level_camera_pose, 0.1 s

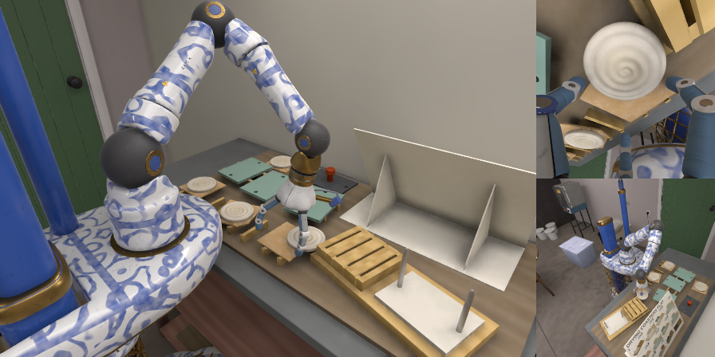R 26 518 687, -22 97 3, -60 -11 -79, 120, tips 0 -68 147, 59 34 146, -59 34 146. Base. Camera 1360, -2 47 88, 100 4 0
R507630422478597503440489421120t500500500i500500500m500500500 B500500500

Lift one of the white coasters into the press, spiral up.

R507630422478597503440489421121
